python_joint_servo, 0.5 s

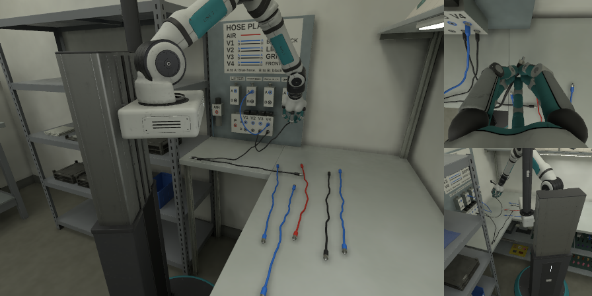R joints -32 46 94 55 24 62, 580 431 212, 15 49 -86, 25 -86 -45, 11, tips 0 -13 147, 12 -4 147, 7 11 147, -8 12 147, -13 -5 147. Torso joints 895. Base. Camera 224 -713 530, 1 93 -37, 100 -2 -2
arm.servo_j([-0.566, 0.809, 1.648, 0.960, 0.421, 1.076])
arm.gripper.move(0.011)
arm.move_thumb(0.000, -0.013, 0.147)
arm.move_index(0.012, -0.004, 0.147)
arm.move_middle(0.007, 0.011, 0.147)
arm.move_ring(-0.008, 0.012, 0.147)
arm.move_little(-0.013, -0.005, 0.147)
torso.move(0.895)
base.move(0.000, 0.000, 0.000)

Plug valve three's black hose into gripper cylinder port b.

arm.servo_j([-0.530, 0.834, 1.446, 0.960, 0.824, 0.985])
arm.gripper.move(0.007)
arm.move_index(0.013, -0.004, 0.146)
arm.move_middle(0.007, 0.010, 0.147)
arm.move_ring(-0.008, 0.004, 0.144)
arm.move_little(-0.009, 0.000, 0.144)
